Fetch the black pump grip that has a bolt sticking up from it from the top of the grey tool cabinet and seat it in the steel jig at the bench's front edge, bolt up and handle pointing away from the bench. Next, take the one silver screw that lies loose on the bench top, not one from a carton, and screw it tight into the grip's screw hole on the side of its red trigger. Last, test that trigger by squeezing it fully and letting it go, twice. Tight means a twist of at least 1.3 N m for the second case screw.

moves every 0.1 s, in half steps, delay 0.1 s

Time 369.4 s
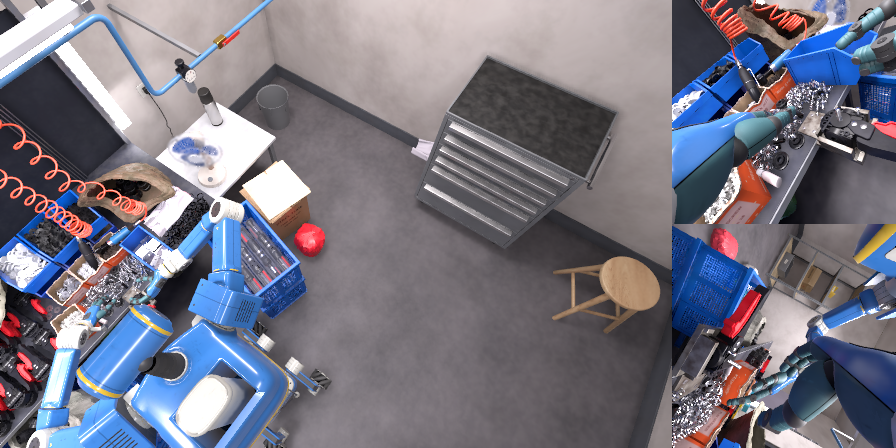C566 R296853340404528498499493400062t515507625i521583625m504585625e400789393 L265871316515599504548496412036t569413587i532367607m506357613e273825208

R475470522482528483500t500504500i500497500m500499500
R473472526483526481500t501514499i500493500m500496500
R469470528483526481500t500503499i500501500m500499500
R468470527484526484500t500499500
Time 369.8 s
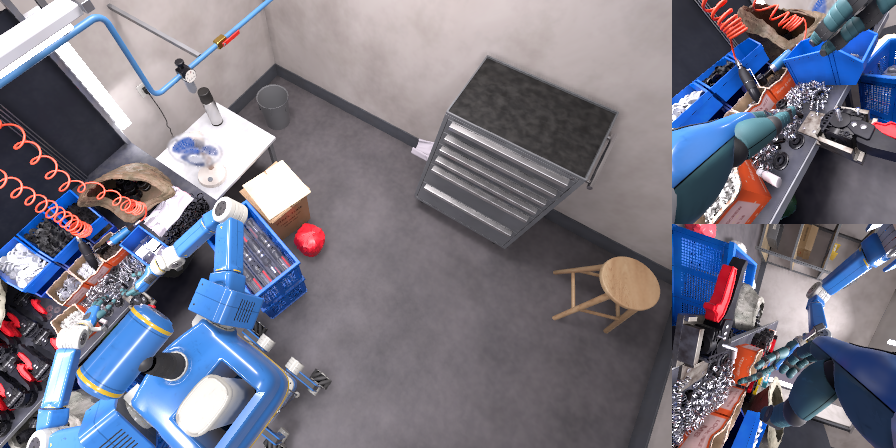C566 R290848346410542512478482404051t516514624i521578625m505582625e403789394 L265871316515599504548496412035t569413587i532367607m506357613e273825209

R471476522486522485500i500505500
R470480519484522484500
R462480524484524484500
R458484528485526482500
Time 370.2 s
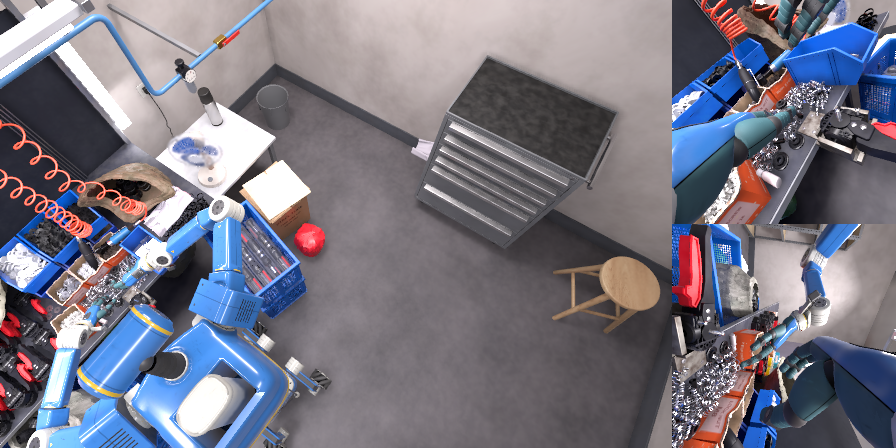C566 R283844352419554521460475412057t515511625i521583625m505583625e400787393 L265871316514599504548496412035t569413587i532367607m506357613e273825209

R455488529487524483500
R455490529488520486500
R452496530488516488500
R447500531490514489500
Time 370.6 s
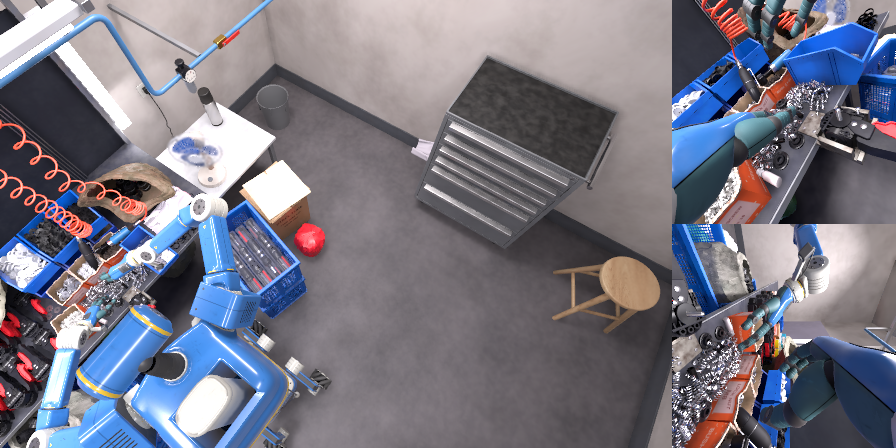C566 R274842359429565528444472422057t515510625i521583625m505583625e389776390 L265871315515599504548496412035t569413587i532367607m506357613e273825209

R435506536492514490500
R425506540492514490500
R419508543492514490500
R419506543492514490500
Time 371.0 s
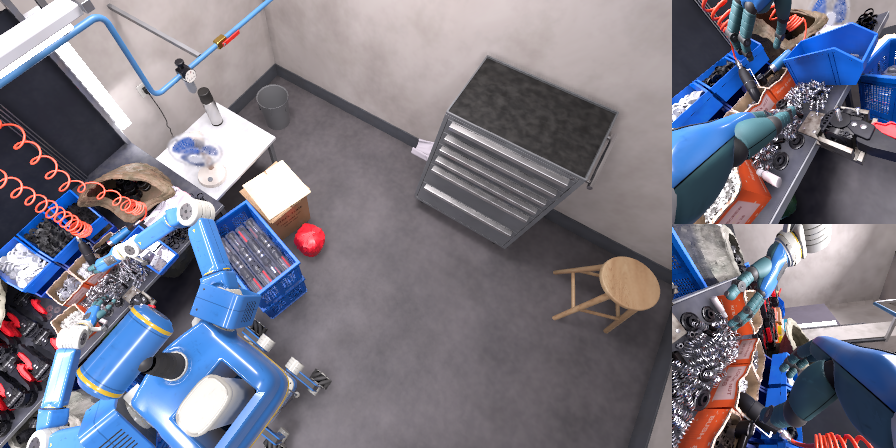C566 R257845368439573530433472431057t515510625i521583625m505583625e374777386 L265871316514599504548496412035t569413587i532367607m506357613e273825209

R422508542492514490500
R421506544492514490500
R421508544493514491500
R431506538493512491500
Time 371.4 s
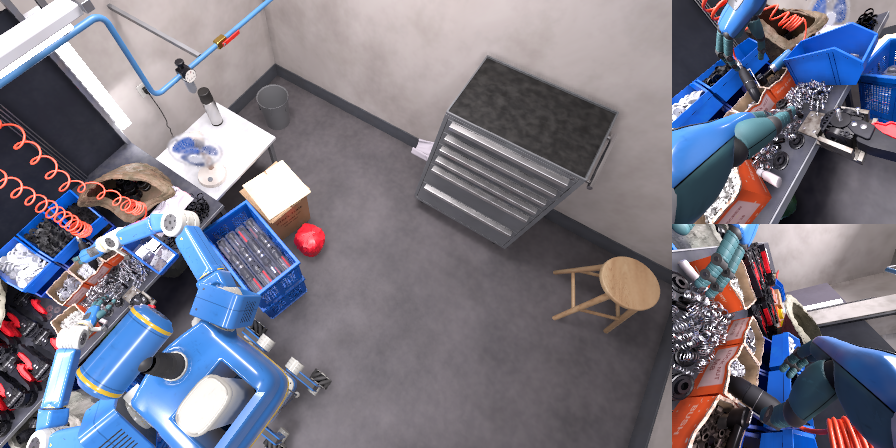C566 R242847377446579530426473439057t515510625i521583625m505583625e363782380 L265871316514599504548496412035t569413587i532367607m506357613e273825208

R463502523496508495500
R490498508
hold
hold
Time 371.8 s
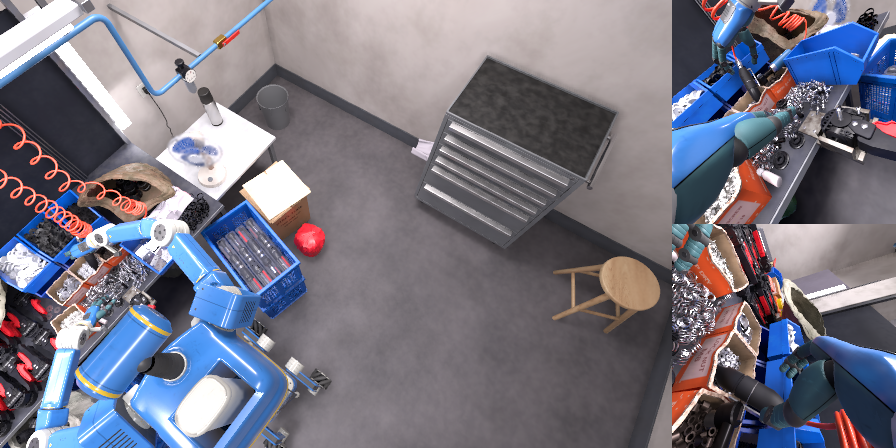C566 R235848381450581530422474443057t515510625i521583625m505583625e354786373 L265871315515599504548496412035t569413587i532367607m506357613e273825208

hold
hold
R492512505
R484526511
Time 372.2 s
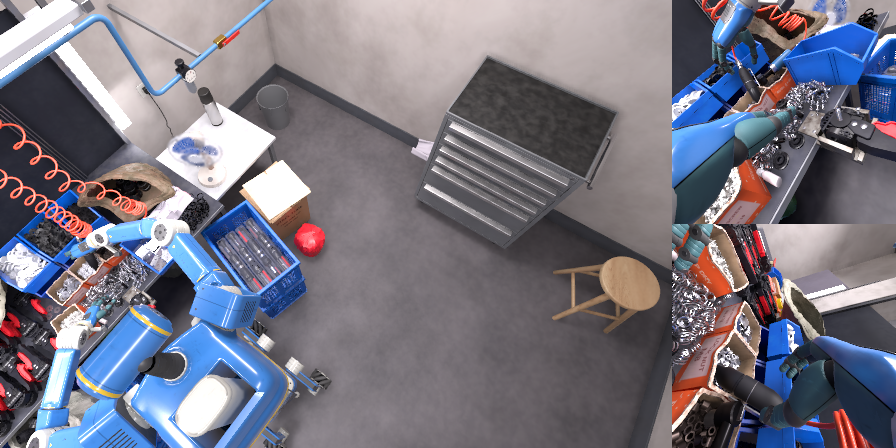C566 R234849381450581531422474443057t515510625i521583625m505583625e353788372 L265871315515599504548496412035t569413587i532367607m506357613e273825208

R480534514
R482530515
R486526512
R488520509
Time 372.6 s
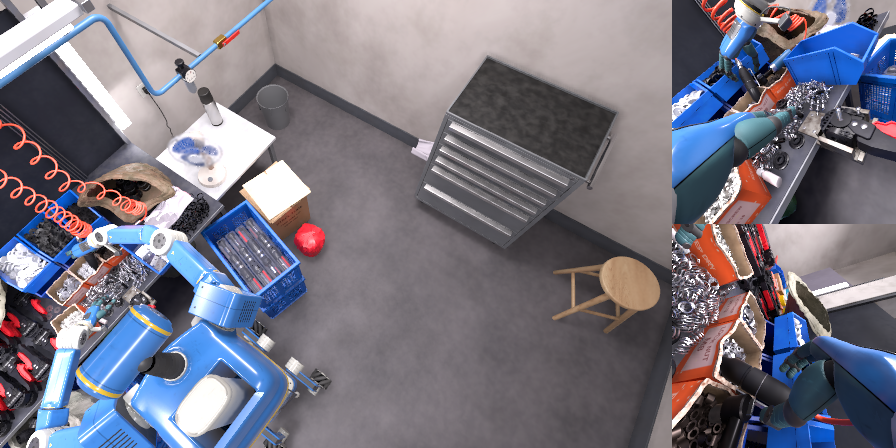C566 R230856384450581531422474443057t515510625i521583625m505583625e349796367 L265871315515599504548496412035t569413587i532367607m506357613e273825208

R489516507
R492516505
R499510502
hold
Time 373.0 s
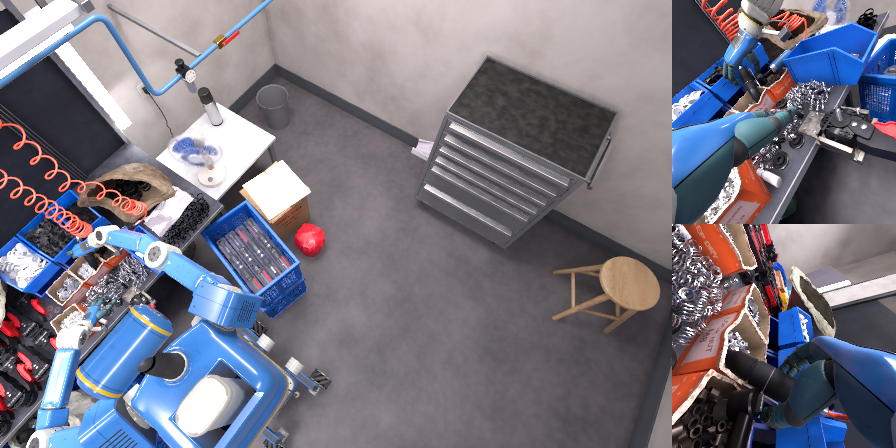C566 R227860386450581530422474443057t515510625i521583625m505583625e342805355 L265871315515599504548496412035t569413587i532367607m506357613e273825208

hold
hold
hold
hold
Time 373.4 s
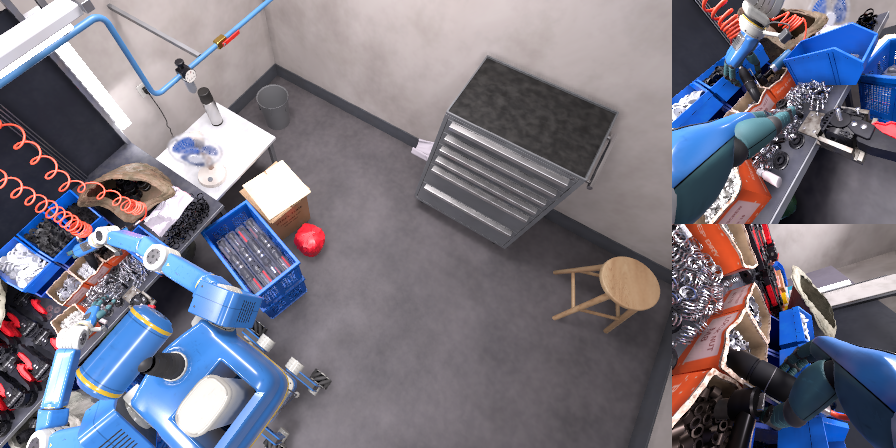C566 R227860386450581531422474443057t515510625i521583625m505583625e342805355 L265871315515599504548496412035t569413587i532367607m506357613e273825208

R505496499
hold
hold
hold
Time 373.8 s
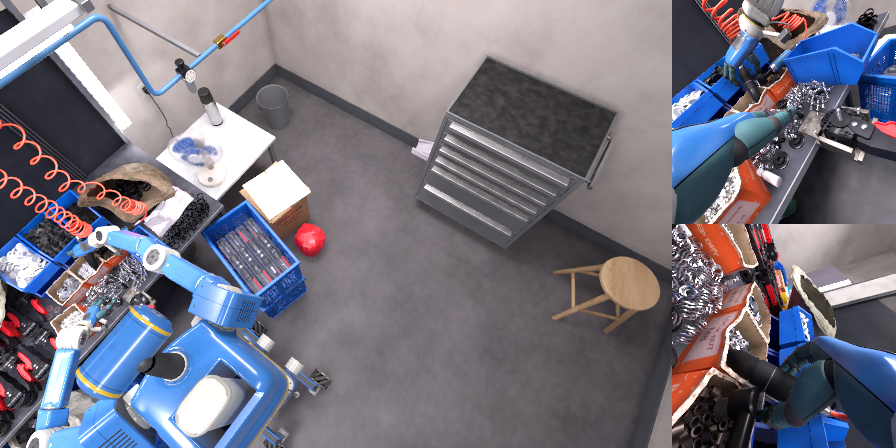C566 R227860386450581531422474443057t515510625i521583625m505583625e341805355 L265871315515599504548496412035t569413587i532367607m506357613e273825208

hold
hold
hold
hold
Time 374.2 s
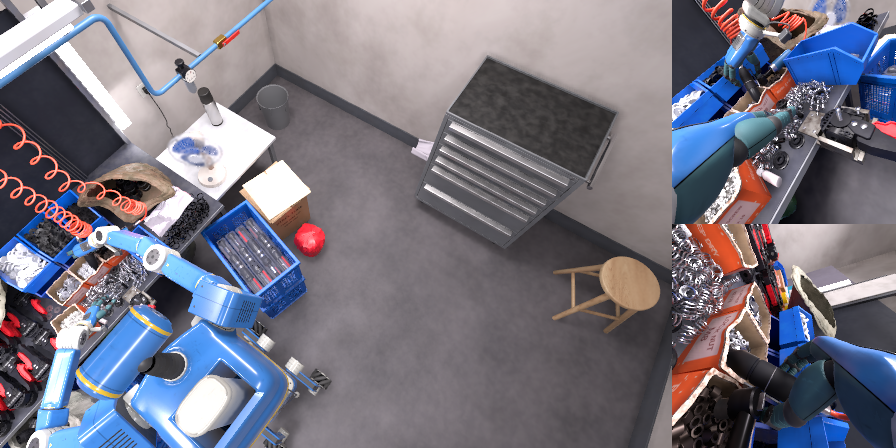C566 R227860386450581531422474443057t515510625i521583625m505583625e341805355 L265871315515599504548496412035t569413587i532367607m506357613e273825208

hold
hold
Rt500503500i500498500m500498500
Rt500505500i500495500m500495500
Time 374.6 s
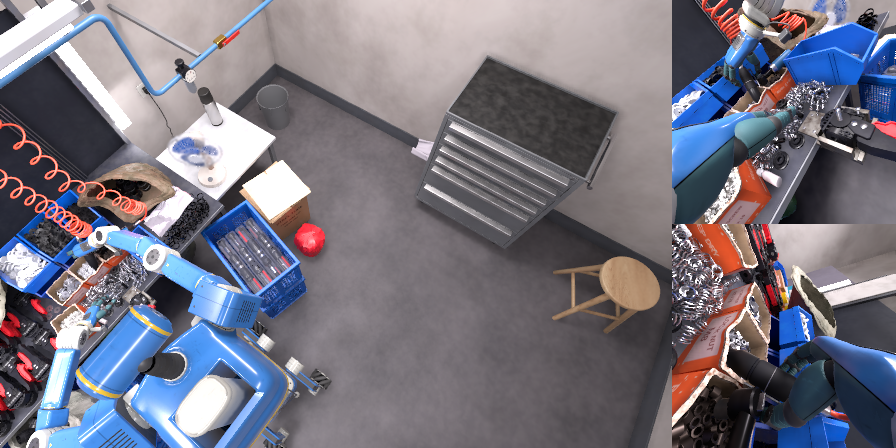C566 R227860386450581531422474443057t515511625i521583625m505583625e342805355 L265871315515599504548496412035t569413587i532367607m506357613e273825208

Rt500505500
Rt500505500i500495500m500495500
Rt500504500i500495500m500495500
Rt500504500i500495500m500495500
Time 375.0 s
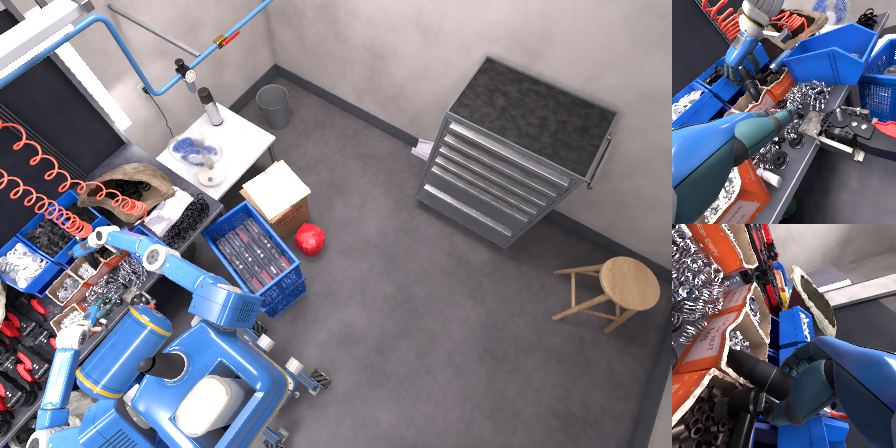C566 R227860386450581531422474443045t515516625i521576625m505576625e341805355 L265871315515599504548496412035t569413587i532367607m506357613e273825208

Rt500499500i500495500m500495500
Ri500495500m500495500
Ri501500500m500495500
Ri500501500m500495500
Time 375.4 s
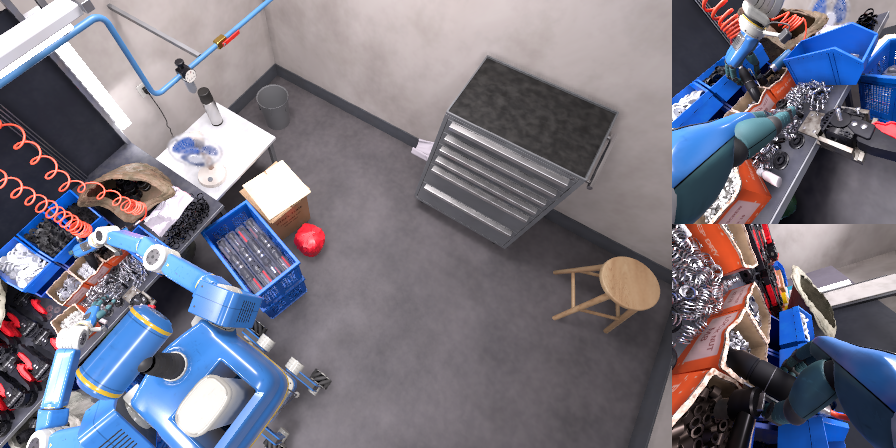C566 R227860386450581531422474443042t515515625i521573626m505571625e341805355 L265871315515599504548496412035t569413587i532367607m506357613e273825208

Rt500504500i500498500m499500500
Rt501513498i500491499m500498499
Rt501521496i500486497m500495498
Rt502523495i499485496m500492497
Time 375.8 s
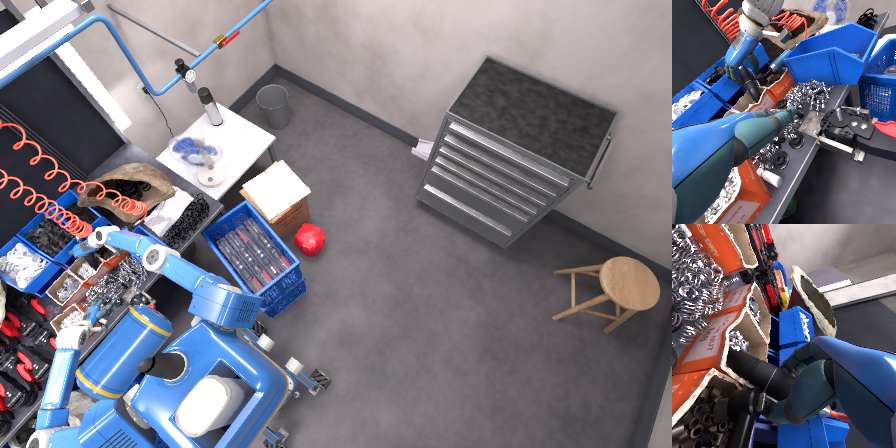C566 R227860386450581531422474443038t515518624i521572626m504570625e342805355 L265871315515599504548496412035t569413587i532367607m506357613e273825208

Ri499485496
Rt501523495i499484496m500491498
hold
hold
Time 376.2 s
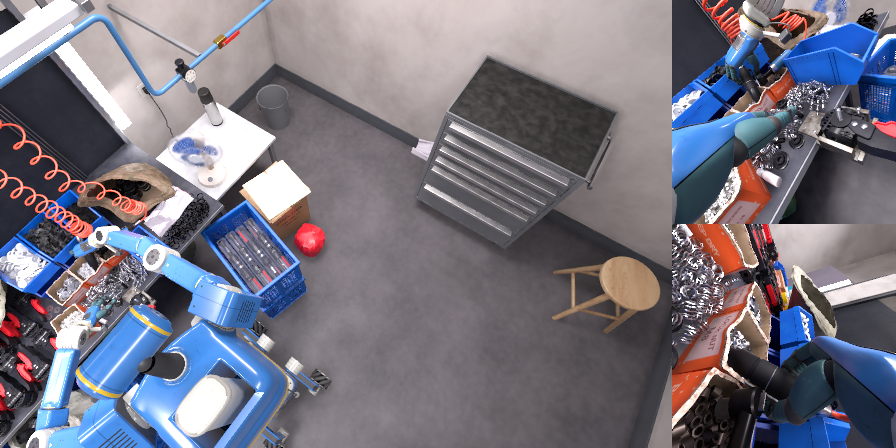C566 R227861386450581531422474443036t515519624i521571625m504569625e342806355 L265871315515599504548496412035t569413587i532367607m506357613e273825208

hold
hold
hold
hold
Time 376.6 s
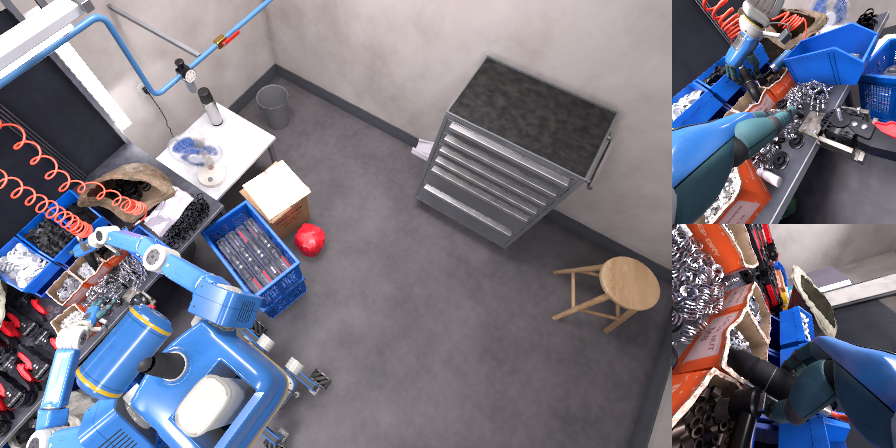C566 R227860386450581531422474443036t515518624i521571625m504569625e342806355 L265871315515599504548496412035t569413587i532367607m506357613e273825208

hold
hold
hold
Lt504509506i498503503m500502501
Lt502539524i494512509m499510506
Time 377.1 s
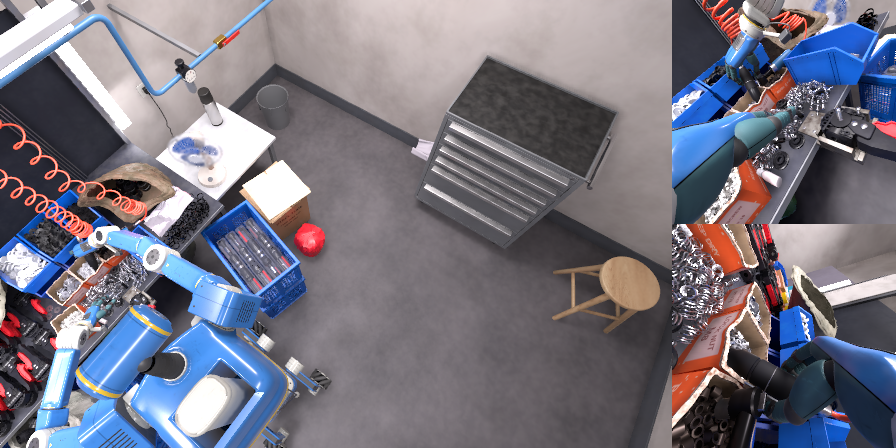C566 R227860386450581531422474443036t515518624i521570625m504568625e342806355 L265871315515599504548496412036t569413587i532367607m506357613e273825208

Lt480571536i491521514m499519510
Lt449586530i491523514m499530511
Lt449561516
Lt461537501i497509504
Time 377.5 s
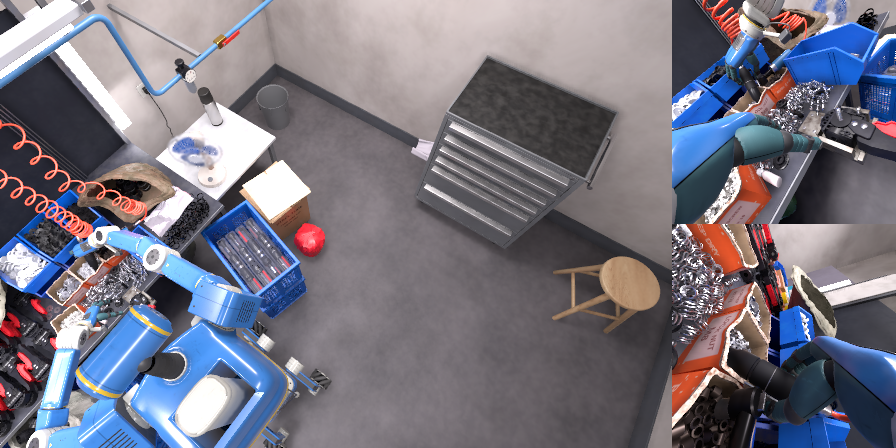C566 R227860386450581531422474443036t515518624i521570625m504568625e342806355 L265871315515599504548496412078t555474622i524385620m505376622e273825208

Lt484516497m499507501
Lt493508498
Lt497504499m500503500
hold
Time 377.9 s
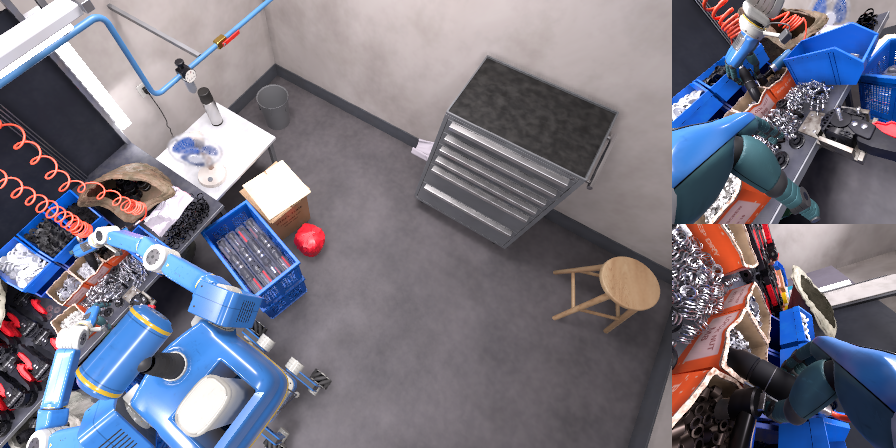C566 R227860386450581531422474443036t515518624i521570625m504568625e342806355 L265871315515599504548496412096t517511624i521394624m504392626e273825208

hold
hold
hold
hold
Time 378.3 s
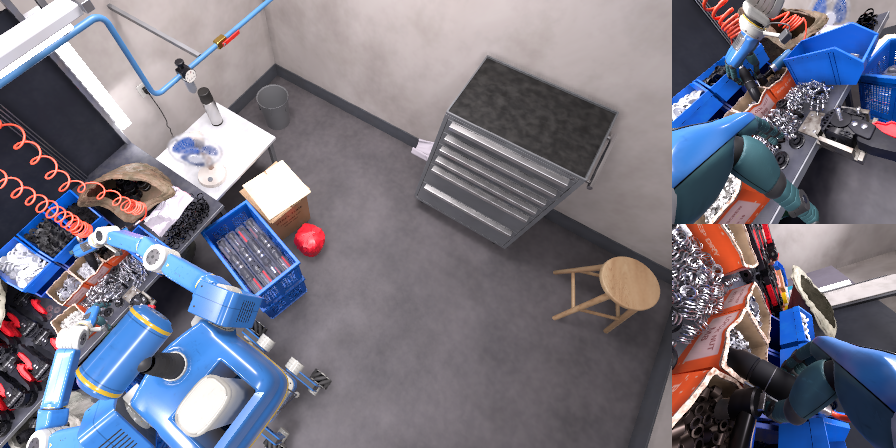C566 R227860386450581531422474443036t515518624i521570625m504568625e342806355 L265871315515599504548496412096t515513623i521394624m504394626e273825208

hold
hold
hold
hold
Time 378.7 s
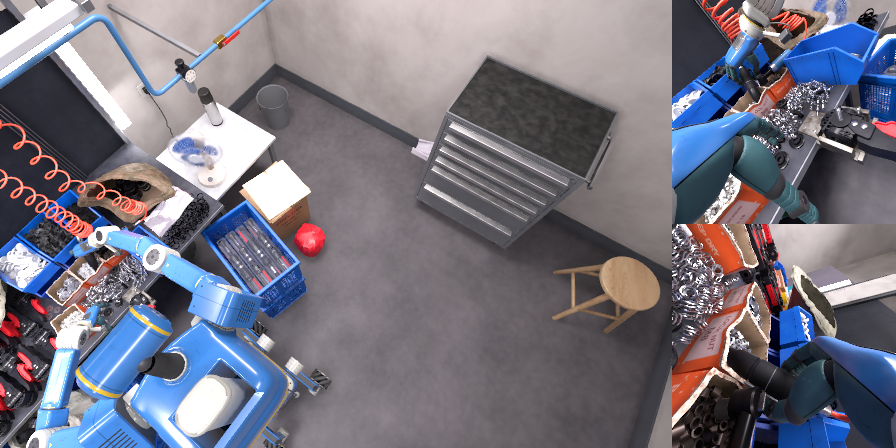C566 R227860386450581531422474443036t515518624i521570625m504569625e342806355 L265871315515599504548496412096t515512623i521394624m504394626e273825208

hold
hold
hold
hold
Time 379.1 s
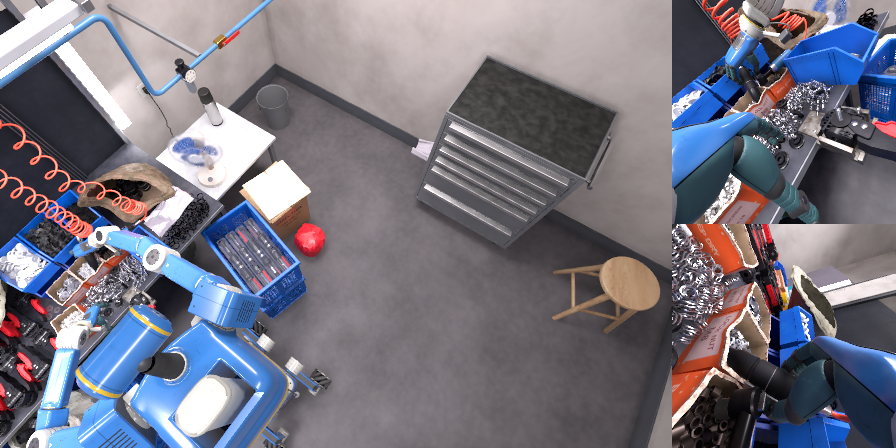C566 R227860386450581531422474443036t515518624i521570625m504569625e342806355 L265871315515599504548496412096t515512623i521394624m504394626e273825208

Rt500523494
R506490497
R506476497
R508460498
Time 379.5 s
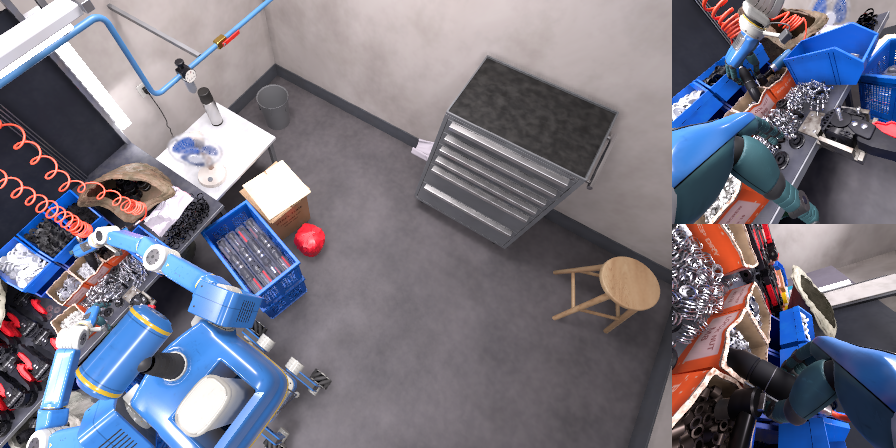C566 R227860386450581531422474443036t515518624i521570625m504568625e343804357 L265871315515599504548496412096t515512623i521394624m504394626e273825208

R510448499
R511446497
R514434492
R519430488e524446538
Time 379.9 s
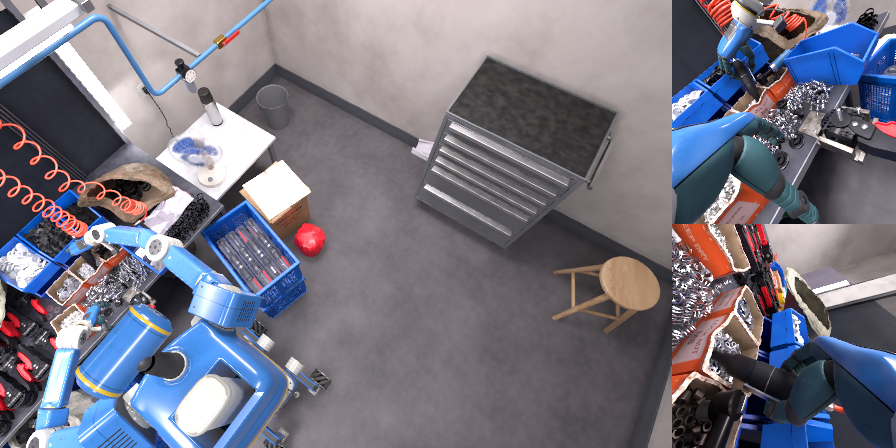C566 R228853386450581531422474443035t514519624i521570625m504568625e346798363 L265871316515599504548496412096t515512623i521394624m504394626e273825208

R522426487e525444533
R523426485
R522422487
R520430486t503522495
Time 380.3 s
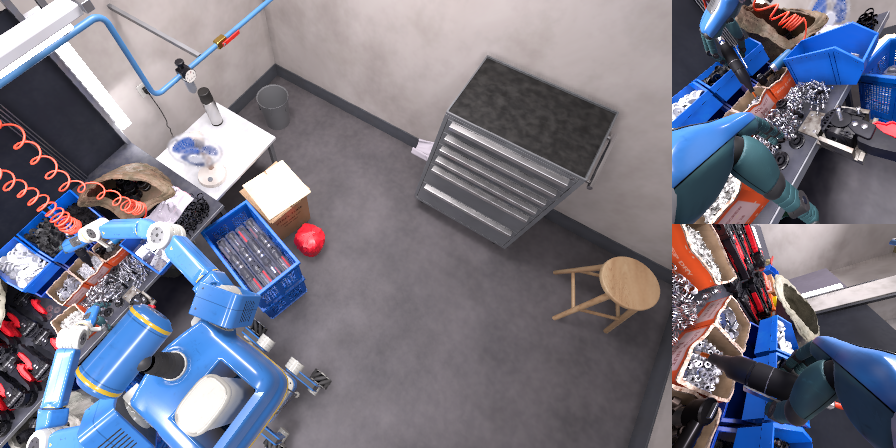C566 R230840384450581531422473443035t513519624i521570625m504568625e352786371 L265871316515599504548496412096t515512623i521394624m504394626e273825208

R515454490
hold
hold
hold
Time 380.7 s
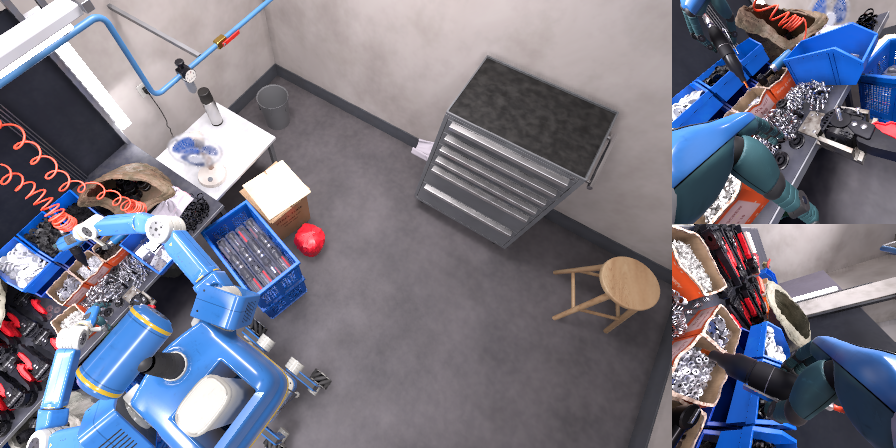C566 R233831382450581531422473443035t514519624i521570625m504568625e354777372 L265871315515599504548496412096t515512623i521394624m504394626e273825208

hold
hold
hold
R505490499
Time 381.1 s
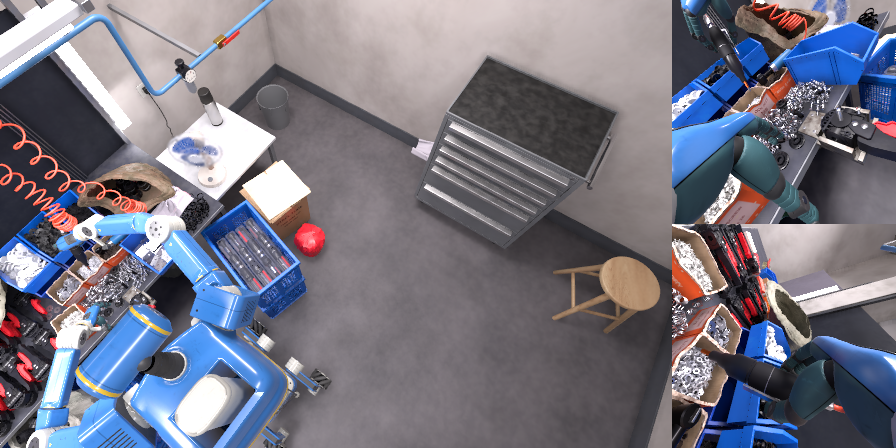C566 R233832382450581531422473443035t514519624i521570625m504568625e354778372 L265871316515599504548496412096t515512623i521394624m504394626e273825208

R505488499t503523495
R506488497
hold
hold
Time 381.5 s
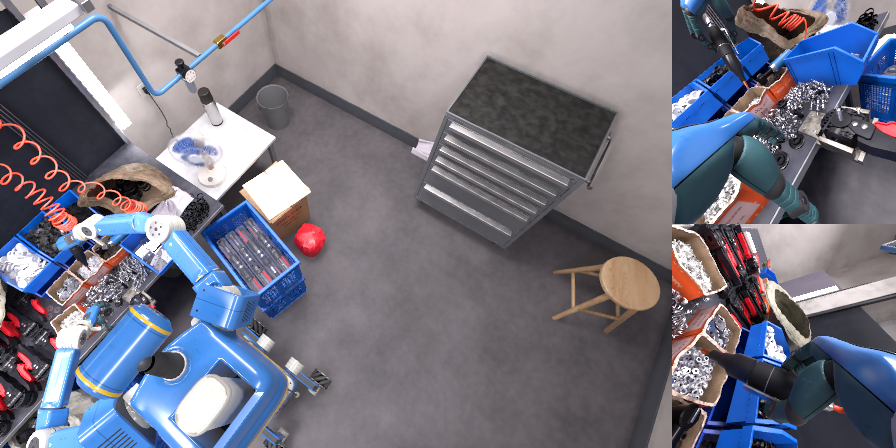C566 R233831382450581531422473443035t515519624i521570625m504568625e354777372 L265871316515599504548496412096t515512623i521394624m504394626e273825208

hold
hold
hold
hold
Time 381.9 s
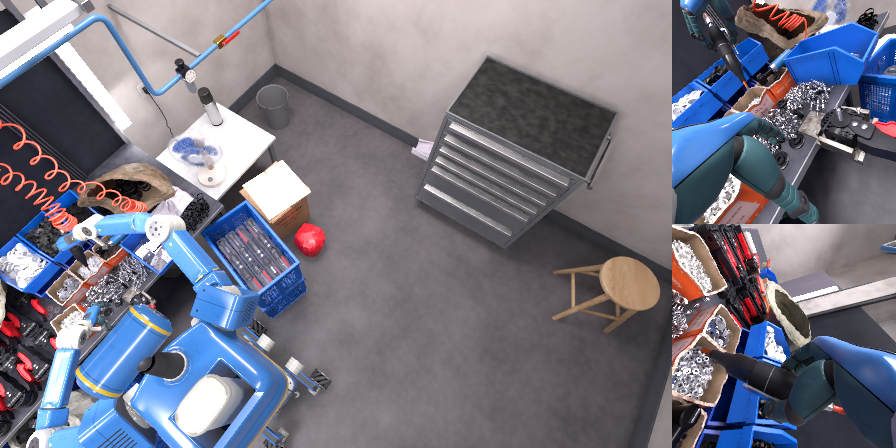C566 R233831382450581531422473443035t515519624i521570625m504568625e354777372 L265871316515599504548496412096t515512623i521394624m504394626e273825208

hold
hold
hold
hold
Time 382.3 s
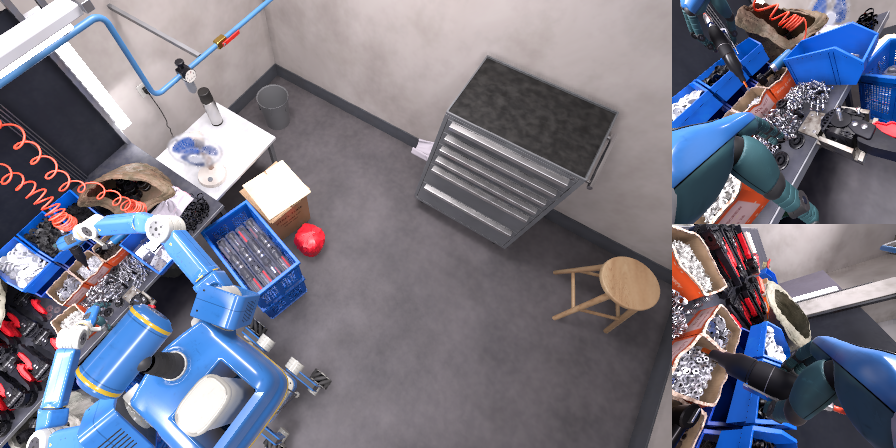C566 R233831382450581531422473443035t515519624i521570625m504568625e354777372 L265871316515599504548496412096t515512623i521394624m504394626e273825208

hold
hold
hold
hold
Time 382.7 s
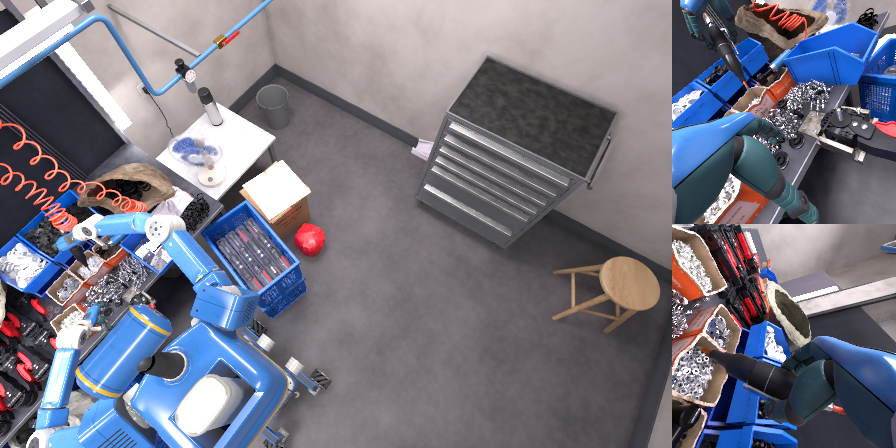C566 R233831382450581531422473443035t515519624i521570625m504568625e354777372 L265871316515599504548496412096t515512623i521394624m504394626e273825208

hold
hold
hold
hold
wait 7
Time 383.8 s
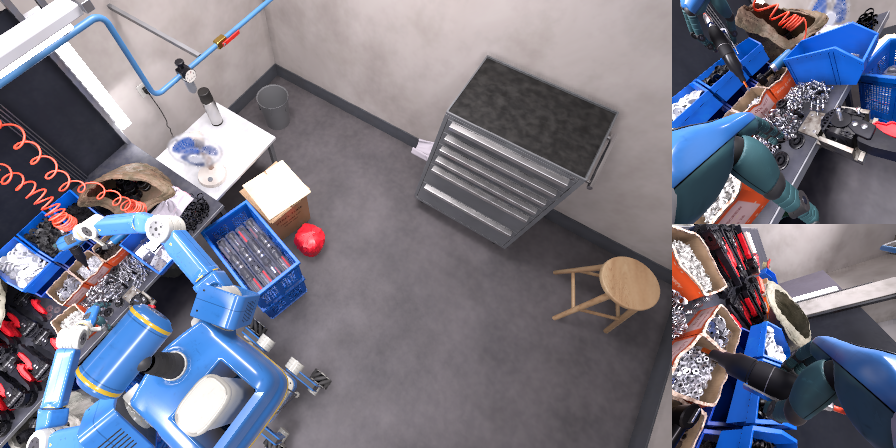C566 R233831382450581531422473443035t515519624i521570625m504568625e354777372 L265871316515599504548496412096t515512623i521394624m504394626e273825208

hold
hold
hold
hold
